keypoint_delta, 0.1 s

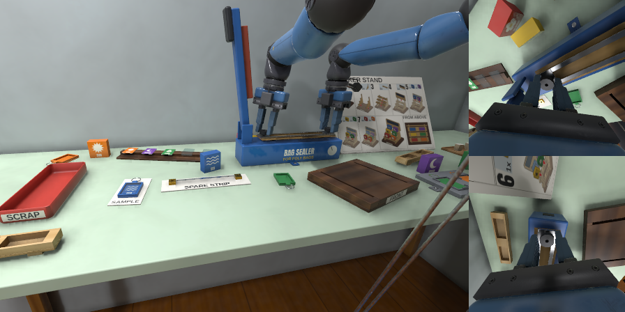R 328 195 786, 0 100 0, 52 0 -85, 33. L 101 193 728, -14 99 -5, 87 10 -48, 27. Base. Camera 299, 1 37 93, 100 -3 0

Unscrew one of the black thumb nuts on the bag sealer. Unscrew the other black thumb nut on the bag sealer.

R500500500495501503505501497 L500501497508501502487497507
